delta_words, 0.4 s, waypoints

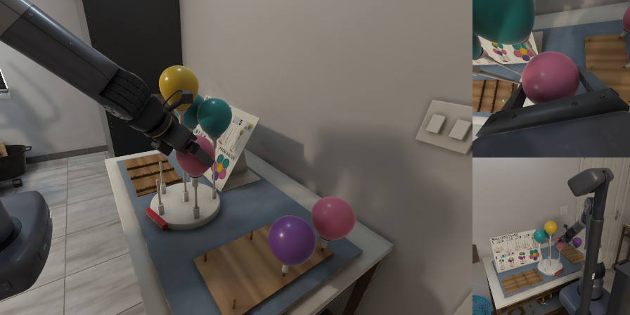R -94 258 523, 46 74 48, 74 -2 -67, 98. Base. Camera 1340, 2 45 90, 100 -5 0

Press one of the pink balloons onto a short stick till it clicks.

R down 7 close 6 B500500500
